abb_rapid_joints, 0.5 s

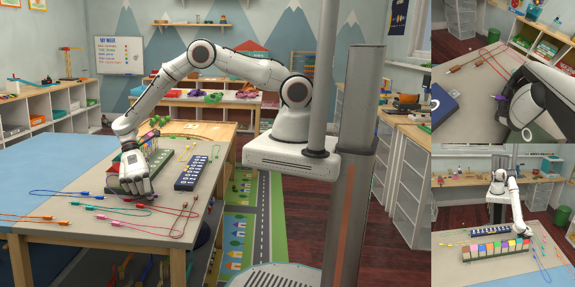R joints -22 64 75 -121 -83 85, 491 291 757, -24 -17 -96, -58 81 0, 0, tips 25 51 154, 26 81 156, 9 62 92, -14 58 82, -30 58 74. Torso joints 576. Base. Camera -274 1303 1338, 43 -86 -28, -89 -45 2
MoveAbsJ [-21.5,64.1,75.2,-121.5,-83.4,85.1], vmax, fine, tool0;
g_MoveTo 0.0;
Set_thumb [24.7,50.6,154.1];
Set_index [25.9,80.5,156.2];
Set_middle [9.2,61.9,91.7];
Set_ring [-14.2,58.4,81.6];
Set_little [-30.5,58.4,74.0];
Set_torso [575.8];
Set_base [0.0,0.0,0.0];

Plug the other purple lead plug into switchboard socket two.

MoveAbsJ [-21.7,53.7,82.3,-121.6,-84.7,80.8], vmax, fine, tool0;
g_MoveTo 0.1;
Set_thumb [24.9,54.7,152.4];
Set_index [26.8,75.9,154.2];
Set_middle [9.2,63.9,89.7];
Set_ring [-14.2,60.4,79.6];
Set_little [-30.2,58.7,72.8];
Set_base [-0.1,-0.1,0.0];
